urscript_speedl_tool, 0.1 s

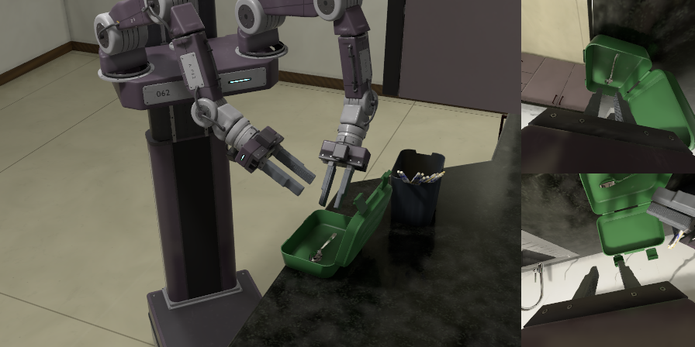R 67 743 1245, 76 48 -44, 50 0 86, 44. L 139 869 1360, -33 71 -62, 88 0 -47, 27. Camera 979, -2 50 87, 100 3 0

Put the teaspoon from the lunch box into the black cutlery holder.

speedl(in_tool([0.000, 0.000, 0.000, 0.00, 0.00, 0.00]), a=5) # right
rq_move(153) # right
speedl(in_tool([0.081, 0.000, 0.121, 0.00, 0.00, 0.00]), a=5) # left
rq_move(192) # left
